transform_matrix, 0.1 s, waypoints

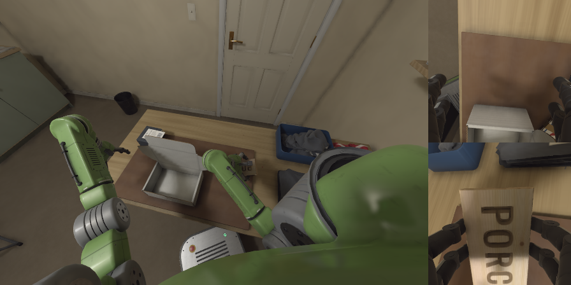R 349 -264 898, 7 -62 -78, -90 29 -31, 69, tips 18 -44 146, 18 41 147, -18 41 146, -18 -44 146. L 536 301 947, 0 0 -100, 89 -46 0, 126, tips 18 74 147, 18 -74 147, -18 -74 147, -18 74 147. Base. Camera 102 -24 1537, 56 -19 -81, -33 -94 0
right matrix: -0.420 -0.905 0.068 0.349 -0.726 0.290 -0.623 -0.264 0.544 -0.311 -0.779 0.898; gripper: 0.069; thumb: 0.018 -0.044 0.146; index: 0.018 0.041 0.147; middle: -0.018 0.041 0.146; ring: -0.018 -0.044 0.146
left matrix: 0.458 0.889 0.000 0.536 0.889 -0.458 0.003 0.301 0.003 -0.001 -1.000 0.947; gripper: 0.126; thumb: 0.018 0.074 0.147; index: 0.018 -0.074 0.147; middle: -0.018 -0.074 0.147; ring: -0.018 0.074 0.147
base: 0.000 0.000 0.000

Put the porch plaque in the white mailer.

right matrix: -0.333 -0.921 0.201 0.344 -0.627 0.057 -0.777 -0.262 0.704 -0.385 -0.597 0.918; gripper: 0.054; thumb: 0.018 -0.016 0.141; index: 0.018 -0.001 0.133; middle: -0.018 -0.002 0.133; ring: -0.018 0.002 0.133
left matrix: 0.458 0.889 0.001 0.536 0.889 -0.458 0.003 0.300 0.003 -0.001 -1.000 0.947
